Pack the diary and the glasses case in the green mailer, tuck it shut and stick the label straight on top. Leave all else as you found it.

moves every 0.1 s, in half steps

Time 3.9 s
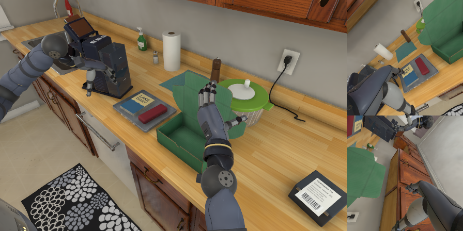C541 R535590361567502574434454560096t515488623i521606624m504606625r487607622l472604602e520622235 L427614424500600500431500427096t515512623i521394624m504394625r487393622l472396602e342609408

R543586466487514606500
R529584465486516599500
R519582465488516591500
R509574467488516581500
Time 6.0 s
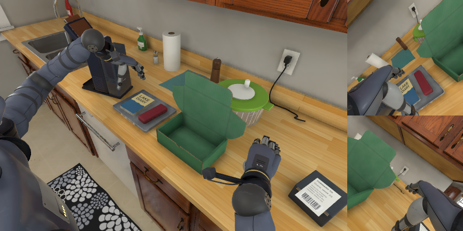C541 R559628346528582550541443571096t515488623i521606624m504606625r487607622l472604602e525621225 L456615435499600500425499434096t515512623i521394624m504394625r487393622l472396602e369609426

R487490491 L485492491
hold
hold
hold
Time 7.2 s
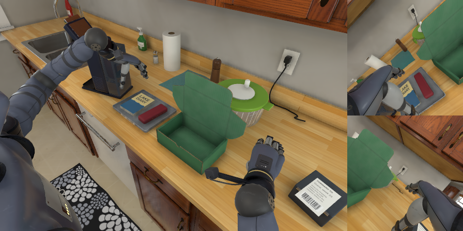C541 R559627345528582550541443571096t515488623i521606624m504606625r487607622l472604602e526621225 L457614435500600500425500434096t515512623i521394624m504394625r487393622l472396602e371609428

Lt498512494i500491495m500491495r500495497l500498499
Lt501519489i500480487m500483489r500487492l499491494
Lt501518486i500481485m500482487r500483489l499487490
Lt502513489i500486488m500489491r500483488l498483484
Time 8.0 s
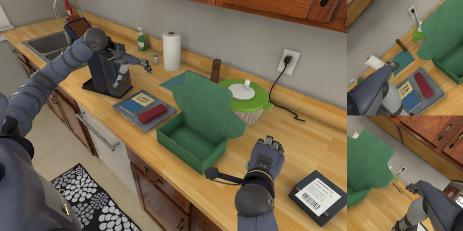C541 R558627345528582550541442571096t515488623i521606624m504606625r487607622l472604602e526621225 L457614435500600500425500434096t515536606i521370607m504370608r487369605l470376585e371609428

L498514512500512500500t500488510i500512510m500512510r500512510l502504505
L493526525500522500500i500511509r500509507l502508508
L489538535502530500500t500492506m500505504r500506504l501503503
L488542538502536498500t500499500i500503501m500501500l500503503
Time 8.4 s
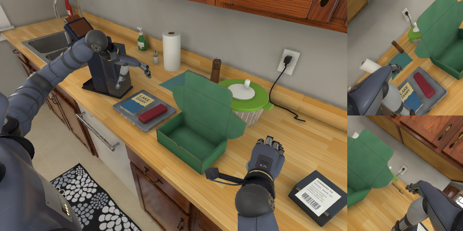C541 R558627345528582550541442571096t515488623i521606624m504606625r487607622l472604602e526621225 L456619440500600501416500445096t515525616i521382617m504381618r487380614l472384593e366611427

L490546541500538498500t500489504i500509503m500505501
L490546541500538498500t500501499i500501500m500501501
L490544541502538498500t500501500m500500501
L490544541502538498500t500491503i500504502m500503501
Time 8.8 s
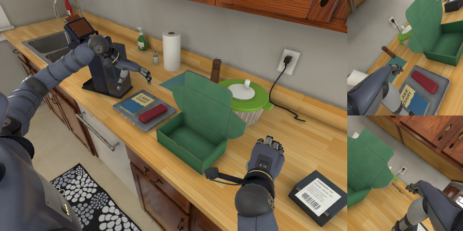C541 R558627345528582550541442571096t515488623i521606624m504606625r487607622l472604602e526621225 L454628448501600501404501471096t515523617i521385618m504382619r487381615l471384594e360614425

L490544541502538500500t500501500i500498500m500499500
L490546541502538500500i500497499
L492546541502538498500t500507497m500498499
L490544541502538498500
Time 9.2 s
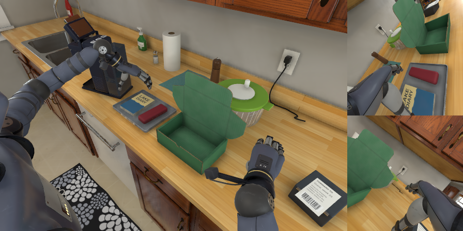C541 R558627345528582550541442571096t515488623i521606624m504606625r487607622l472604602e526621225 L452638457502600502400502499096t515523617i521383617m504382619r487381615l471384594e361618425

L490544539502538500500
L491542537502536500500
L494536531502530498500
L495526524502522498500
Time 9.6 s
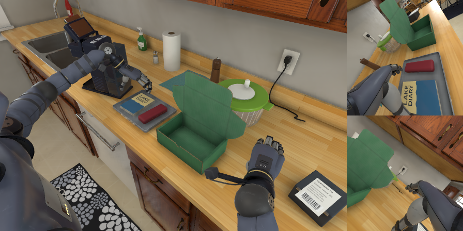C541 R558627345528582550541443571096t515488623i521606624m504606625r487607622l472604602e526621225 L450647465503600502403503524096t515524616i521383617m504382618r487381615l471384594e367621425

L495512513502512500500
hold
hold
hold
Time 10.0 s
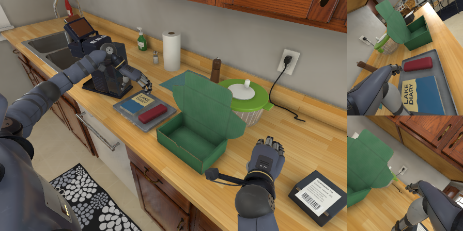C541 R558627344528582550541442571096t515488623i521606624m504606625r487607622l472604602e526621225 L449648466503600503405502530096t515524616i521383617m504382618r487381615l471384594e369621426

L499512504500512500500
L499520504500526500500
L497532505498534502500
L500530508498536502500
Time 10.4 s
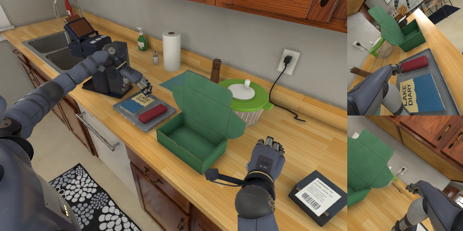C541 R558627344529582550541442571096t515488623i521606624m504606625r487607622l472604602e526621225 L449652467504600502410502544096t515524616i521383617m504382618r487381615l471384594e374621426

L501530504500538500500
L500530500502536500500
L498538498502526500500
L500548500500514500500
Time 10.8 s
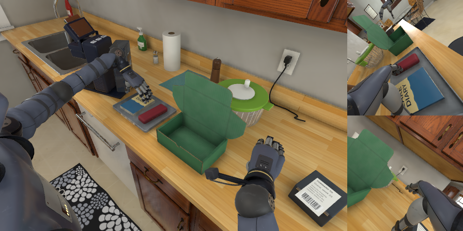C541 R558627344528582550541442571096t515488623i521606624m504606625r487607622l472604602e526621225 L449658467504600502424502565096t515524616i521383617m504382618r487381615l471384594e382622426

L499552504
L499544504
L500526500
hold
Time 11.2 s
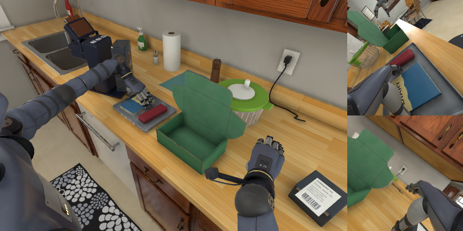C541 R558627344528582550541442571096t515488623i521606624m504606625r487607622l472604602e526621225 L449666467504600502425502566096t515525616i521383617m504382618r487381615l471384594e383625425

hold
hold
Lt501497502i500504503m500503503r500504503l500504503
Lt501494503i500505503m500504503r500505503l500504504
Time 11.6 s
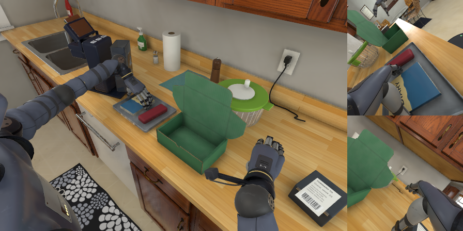C541 R558627344528582550541442571096t515488623i521606624m504606625r487607622l472604602e526621225 L449667467503600502425501566096t514525616i521383617m504382618r487382615l471385594e383625425

Li500506503m500505503r500505503l500504504
Li500506503m500506503r500505503l500505504
Lm500505503r500505503
Lt501494503i500503502m500504503r500505503l501507505
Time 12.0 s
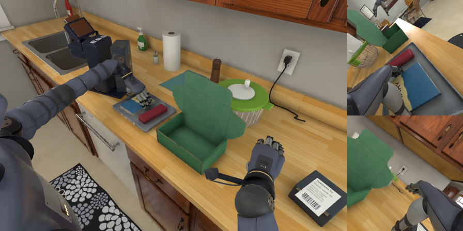C541 R558627344528582550541442571096t515488623i521606624m504606625r487607622l472604602e526621225 L449666467503600503425500566096t515524617i521390622m504390623r488389620l472392600e383625425

Lt500493503i500504502m500505502r500505502l500506504
Li500499499m500505501r500505501l500505503
Lt500491505i500498499m500505501r500505501
Lm500505501r500506500l500503502
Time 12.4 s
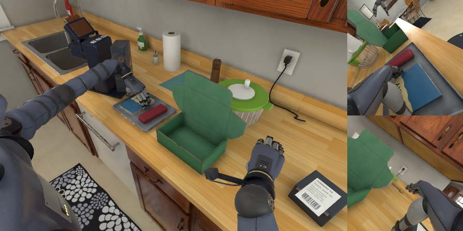C541 R558627344529582550541442571096t515488623i521606624m504606625r487607622l472604602e526621225 L449666467503600503425500566096t515523618i521391622m504395625r488395621l472399604e383625425

Lt500489505m500505500r500505500l500504502
Lt500486506m500504500r500505500
Lt500485506m500504500r500499500
Lm500505500l501502501
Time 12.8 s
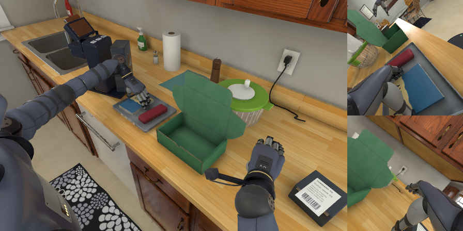C541 R558627344528582550541442571096t515488623i521606624m504606625r487607622l472604602e526621225 L449666467503600503425500566096t515522619i521389622m504400625r488400622l472402606e383625425

Lm500505500
Lt500493503i500501501m500501500r500501500l500498499
Lt500486505i500505502m500504501
Lt500477506i500510503m500507500r500503501
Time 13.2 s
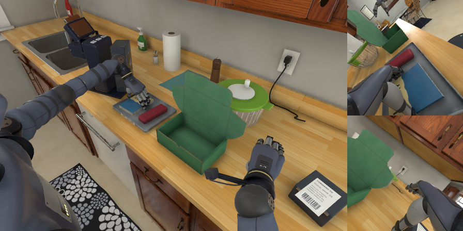C541 R558627344528582550541442571096t515488623i521606624m504606625r487607622l472604602e526621225 L449667467503600502425501566096t515518621i521391623m504400625r488399621l472403606e383625425

L502502500t501471507i500512503m500509500r500504501
L502476500m500511500e497484505
L502444498m500513500
L505410493498494498500t499477505r500505501
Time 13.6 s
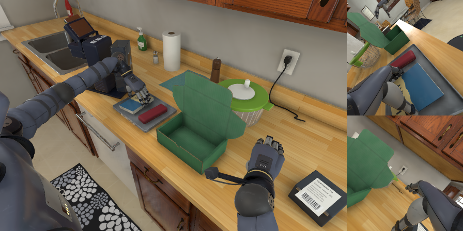C541 R558627345528582550541443571096t515488623i521606624m504606625r487607622l472604602e526621225 L449661467504600502425502566083t515501626i521401625m504405625r488401622l472402606e383622426

L508402481500488500500t500479501i500509503m500509500r500502500l500503501
L517426465500478500500t500485499i500508503m500505500l500505502
L524462450500468500500t500516496i500499499m500503500r500500499l500503501
L518486463498476500500t500519497m500505500r500503499l500506501
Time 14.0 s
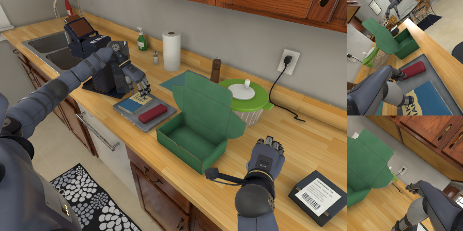C541 R558627345528582550541442571096t515488623i521606624m504606625r487607622l472604602e526621225 L453646460503600502416501554058t515484627i521408628m504415625r488404622l473409609e376620426

Lt500514498m500505500l500505501
Lt500500499i500501499m500505500r500505500l499503500
L500500500500500500500i500505500m500505500r500506500l499499499
Lt500496500i500505500m500505500l499497498
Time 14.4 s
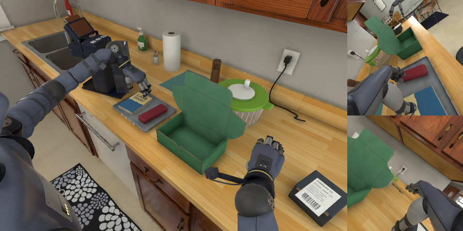C541 R558627345528582550541443571096t515488623i521606624m504606625r487607622l472604602e526621225 L454646458503600502414502551068t515497625i521406625m504421625r488409621l473418611e375620426

Lt500495500i500505500m500505500r500505500l499496498
L500500500i500505500m500505500r500505500l499494498
Lt500496500i500505500m500505500r500505500l499492498
Lt500496500i500505500m500505500r500505500
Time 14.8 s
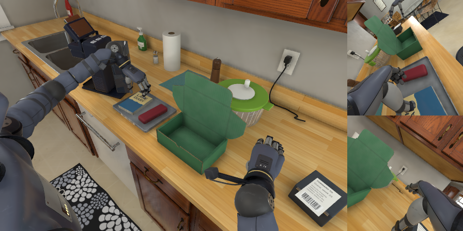C541 R558627345528582550541442571096t515488623i521606624m504606625r487607622l472604602e526621225 L454646458503600502414502551057t515492625i521413625m504427625r488416621l473415610e375620426

Lt500495500i500505500m500505500r500505500
Lt500495500i500505500m500505500r500505500
Lt500495500i500505500m500505500r500505500
Lt500495500i500505500m500505500r500505500
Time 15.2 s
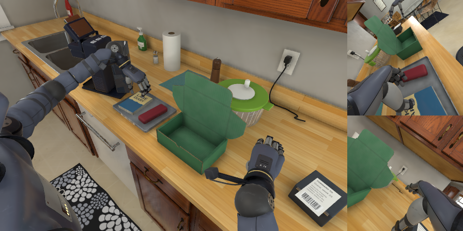C541 R558627345528582550541442571096t515488623i521606624m504606625r487607622l472604602e526621225 L454646458503600502414502551045t515486625i521419625m504433625r488422621l472410609e375620426

Lt500496500i500505500m500505500r500505500
Lt500496500i500505500m500505500r500505500
Lt500496500i500505500m500505500r500505500
Lt500496500i500505500m500505500r500505500
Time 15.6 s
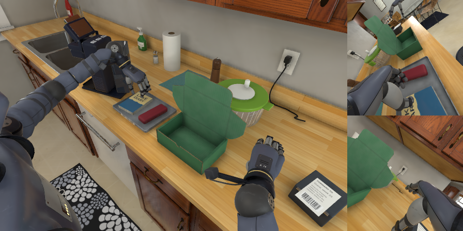C541 R558627345528582550541442571096t515488623i521606624m504606625r487607622l472604602e526621225 L454646458503600502414502551034t515481625i521425625m504440625r488428621l472410609e375620426

Lt499495500i500505500m500505500r500505500
Lt499495500i500505500m500505500r500505500
Lt500495500i500505500m500505500r500505500
Lt500495500i500505500m500505500r500505500
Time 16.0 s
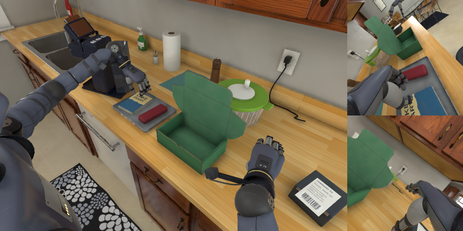C541 R558627345528582550541442571096t515488623i521606624m504606625r487607622l472604602e526621225 L454646458503600502414502551023t515476625i521431625m504445625r488434621l472410609e375620426

Lt500495500i500505500r500505500
Lt500495500i500505500r500505500
Lt500495500i500505500r500505500
Lt500495500i500505500r500505500
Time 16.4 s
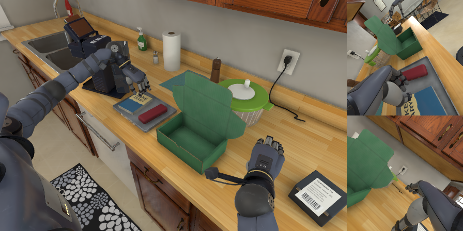C541 R558627345528582550541442571096t515488623i521606624m504606625r487607622l472604602e526621225 L454646458503600502414502551011t515470625i521438625m504449625r488441622l472410609e375620426

Lt500495500i500505500r500505500
Lt500495500i500505500r500505500
Lt500495500i500506500r500505500
L498502502t500502500i500497500m500490500r500495500l499516502
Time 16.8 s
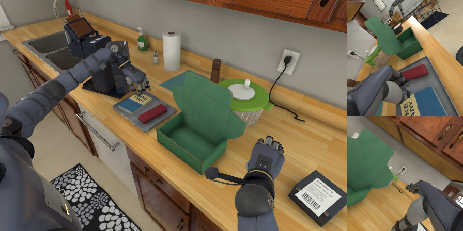C541 R558627345528582550541442571096t515488623i521606624m504606625r487607622l472604602e526621225 L454646458503600502414502551002t515464625i521444626m504449625r488447622l472410609e375620426

L491514513500504500500t500512500i500487500m500481500r499484500l502518500
L485528524500508500500t500521500i500482500m500478501r499480500l501506499
L479540535500512500500t500525500i500476500m500474500r500479500l500488498
L476546538500514500500t500526500i500473500m500473500r501477501l500481498
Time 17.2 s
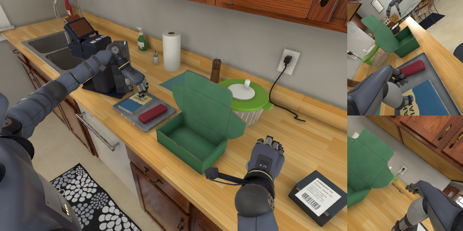C541 R558627345528582550541442571096t515488623i521606624m504606625r487607622l472604602e526621225 L451651463503600502417502555042t515483625i521426626m504425626r487427622l473420609e376621426

L479542535500512500500t500525499i500471499m500477500r501472500l500481495
L485530526500508500500t500526496i500473496m500476498r500477499l500479490
L491516515500504500500t500518495i500483495m500481496r500481497
Lr500487497l499489493
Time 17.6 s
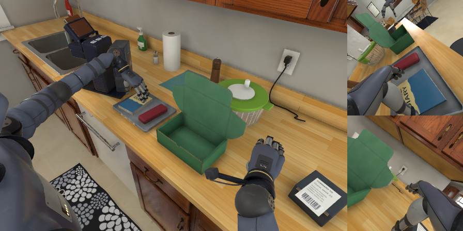C541 R558627345528582550541442571096t515488623i521606624m504606625r487607622l472604602e526621225 L448657468504600501420502560096t515513622i521391623m504393624r488396621l473395602e380622426

Lt500504498m500495498l499496497
Ll499497498
L500502500r500499499l499496497
L500514500
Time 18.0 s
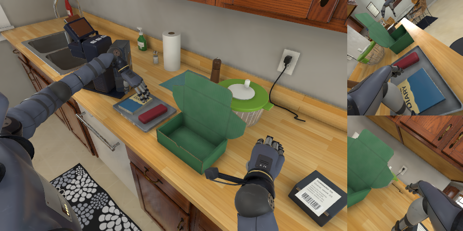C541 R558627345528582550541442571096t515488623i521606624m504606625r487607622l472604602e526621225 L447658468504600501420502560096t515517620i521389621m504388622r488388619l472392600e380622426

L500528500l500498498
L500534502
L502530502l499497498
L502518500
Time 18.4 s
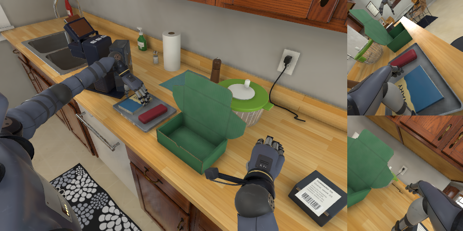C541 R558627345528582550541442571096t515488623i521606624m504606625r487607622l472604602e526621225 L447664469504600501420502560096t515517620i521389621m504388622r488388619l473392600e380624425

L505508497
L509502494l500500499
L514500489
L517500487
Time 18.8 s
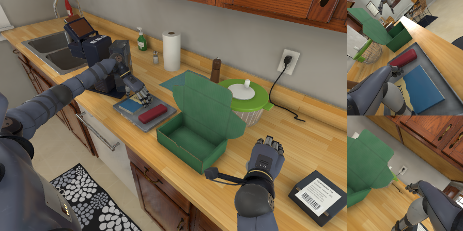C541 R558627345528582550541442571096t515488623i521606624m504606625r487607622l472604602e526621225 L449665467503600501420502560096t515518620i521389621m504388622r488388619l472392600e380625425

L517502487l499497498
L509504494
L500506500l499497498
L493512505t500499500l501500500
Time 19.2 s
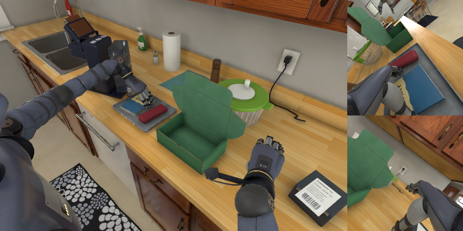C541 R558627344528582550541442571096t515488623i521606624m504606625r487607622l472604602e526621225 L451665466503600501420502560096t515518620i521389621m504388622r488388619l471390598e381626425

L490516508l500501501
hold
L497504504
hold
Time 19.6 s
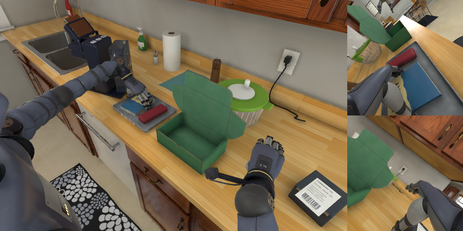C541 R558627345528582550541442571096t515488623i521606624m504606625r487607622l472604602e526621225 L450667467504600501420502560096t515517620i521389621m504388622r488388619l471391599e381626425

hold
Lt500497503i500505503m500505503r500505503l501508505
hold
Lt500495502i500506503m500505502r500505502
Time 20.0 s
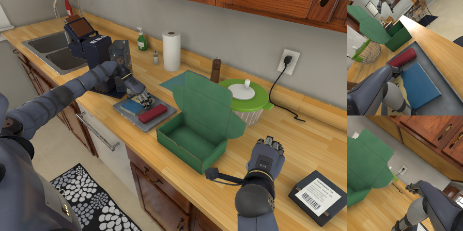C541 R558627345528582550541442571096t515488623i521606624m504606625r487607622l472604602e526621225 L450667467504600501420502560096t515516622i521391623m504392625r488392621l472397603e381626425

Lt500497501i500502501m500505501r500506501
Lm500505500l500503501
Lt500499500m500501500r500505500
Lt500490502i500506502m500501500r500501500l500501500
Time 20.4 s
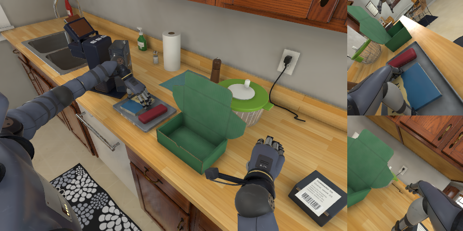C541 R558627345528582550541442571096t515488623i521606624m504606625r487607622l472604602e526621225 L450667467504600501420502560096t515515622i521392623m504396625r488396621l472401605e381626425

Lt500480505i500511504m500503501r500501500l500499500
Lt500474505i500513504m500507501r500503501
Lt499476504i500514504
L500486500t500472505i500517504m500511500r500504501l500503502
